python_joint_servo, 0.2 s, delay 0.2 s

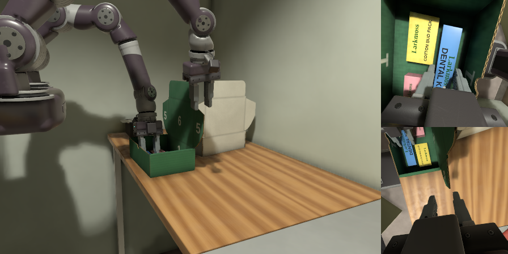R joints 7 31 5 100 22 40 -115, 508 -192 233, 14 23 -96, 99 0 15, 35. L joints -20 39 40 83 45 20 -113, 414 5 29, -2 -25 -97, -100 0 2, 39. Torso joints 748. Base. Camera 124 -873 323, 45 87 -20, 89 -45 1
right.servo_j([0.127, 0.544, 0.081, 1.737, 0.387, 0.701, -2.006])
right.gripper.move(0.035)
left.servo_j([-0.343, 0.680, 0.697, 1.449, 0.794, 0.343, -1.980])
left.gripper.move(0.039)
torso.move(0.748)
base.move(0.000, 0.000, 0.000)

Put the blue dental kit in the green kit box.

right.servo_j([0.128, 0.546, 0.080, 1.735, 0.386, 0.703, -2.006])
left.servo_j([-0.342, 0.689, 0.735, 1.414, 0.842, 0.333, -2.031])
left.gripper.move(0.044)
